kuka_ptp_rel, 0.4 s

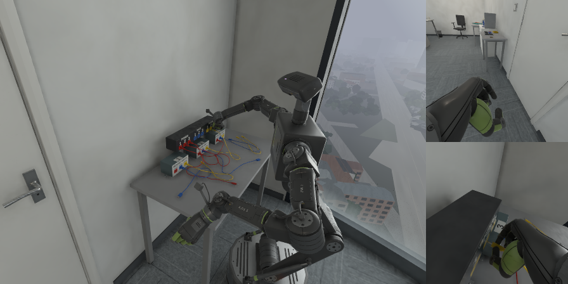R joints 95 69 -119 82 -129 76 -33, 485 -606 881, 38 -15 -91, -37 -93 0, 0, tips 19 35 106, 19 56 108, 7 45 64, -10 42 57, -22 41 52. L joints 45 84 -67 121 20 -63 144, 477 426 912, 60 -22 -77, -34 -94 0, 12, tips 17 -28 106, 18 -66 108, 7 -44 74, -10 -41 66, -21 -39 60. Torso joints 409. Base. Camera 288 983 1609, 11 -88 -46, -99 -15 5

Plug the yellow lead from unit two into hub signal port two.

R: PTP_REL {A1 -0.07, A2 -0.77, A3 0.24, A4 -1.59, A5 0.55, A6 -0.37, A7 -0.91}
R: SET_thumb({thumb_x -0.2, thumb_y 0.9, thumb_z -0.1})
L: PTP_REL {A1 0.03, A2 -0.12, A3 0.01, A4 -0.11, A5 0.04, A6 -0.04, A7 -0.10}
